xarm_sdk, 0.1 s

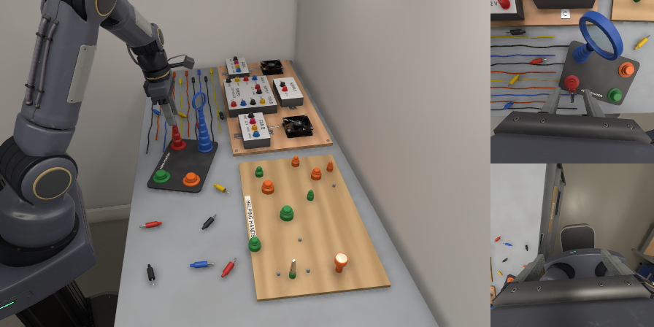R 303 54 324, 0 0 -100, 0 -100 0, 110. L -173 523 116, 5 12 -99, 91 -41 0, 45. Base. Camera 710 338 671, -70 32 -64, 44 90 -3
right.set_servo_cartesian([303.1, 54.2, 324.2, 179.9, 0.1, 0.0])
right.set_gripper_position(850)
left.set_servo_cartesian([-172.5, 523.0, 116.3, -180.0, -7.6, 65.7])
left.set_gripper_position(347)
base.move(0.0, 0.0, 0.0)

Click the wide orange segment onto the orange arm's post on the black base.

right.set_servo_cartesian([303.0, 54.3, 324.2, 180.0, 0.1, 0.0])
left.set_servo_cartesian([-171.1, 522.8, 129.0, -180.0, -7.6, 66.0])
base.move(-0.1, 0.1, 0.0)
